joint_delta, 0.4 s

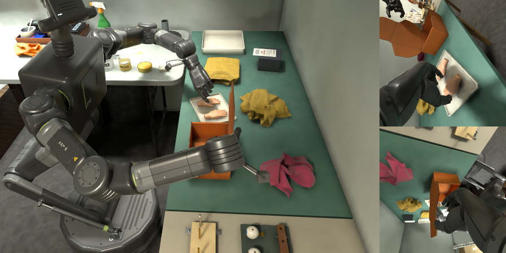R joints 94 41 -60 55 120 -99 141, 616 -212 1019, 24 96 -14, -43 -3 -90, 30, tips 15 15 124, 16 78 125, 6 43 74, -10 41 66, -21 39 60. L joints 60 67 -54 118 75 -52 -35, 495 235 829, 41 12 -90, -29 96 0, 34, tips 15 -13 124, 15 -81 125, 6 -44 74, -10 -41 66, -21 -39 59. Torso joints 191. Base. Camera 606 -821 1609, -13 73 -67, 99 15 -3

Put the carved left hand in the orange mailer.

R500500500500500500500501t500499500i500500500m500500499r500500500l500500500 L468494487488471535493501t500500500i500500500m500500500r500500500l501500500 B500500500
